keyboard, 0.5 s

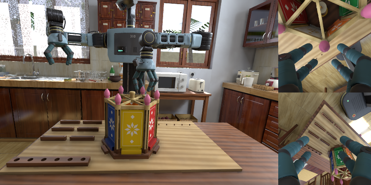R -397 4 717, 11 99 -12, 72 0 69, 60, tips 19 -38 131, 19 38 131, -19 38 131, -19 -38 131. L 32 109 651, 0 100 -6, -80 4 59, 48, tips 19 33 131, 19 -32 131, -19 -23 130, -19 23 130. Base. Camera 347, 1 20 98, 100 -4 0

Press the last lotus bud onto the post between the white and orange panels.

L> d26 r47 s8 k7 e7 j10 z22 thumb 0 -1 0 middle 0 -5 1 ring 0 4 1
